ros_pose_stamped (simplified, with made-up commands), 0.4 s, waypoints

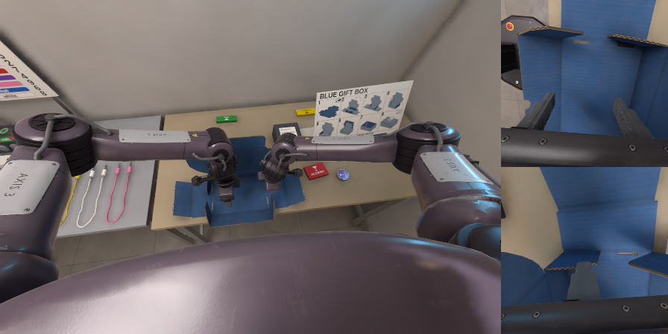R 443 -120 76, 27 -1 -96, -96 3 -27, 0. L 399 38 101, 1 1 -100, 100 -2 1, 80. Base. Camera 121 -10 773, 49 -6 -87, -13 -99 0
right_pose: {position: {x: 0.4434, y: -0.1204, z: 0.0758}, orientation: {x: -0.691, y: 0.710, z: -0.097, w: 0.093}}
right_gripper: {position: 0.0000}
left_pose: {position: {x: 0.3987, y: 0.0382, z: 0.1013}, orientation: {x: -0.714, y: -0.700, z: -0.009, w: 0.000}}
left_gripper: {position: 0.0804}
base: {forward: 0.0000, left: 0.0000, turn_left: 0.000}

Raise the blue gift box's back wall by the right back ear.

right_pose: {position: {x: 0.4432, y: -0.1204, z: 0.0721}, orientation: {x: -0.692, y: 0.710, z: -0.096, w: 0.090}}
left_pose: {position: {x: 0.3506, y: 0.1160, z: 0.1167}, orientation: {x: -0.713, y: -0.698, z: -0.052, w: 0.038}}
left_gripper: {position: 0.0401}
base: {forward: 0.0000, left: -0.0002, turn_left: 0.000}
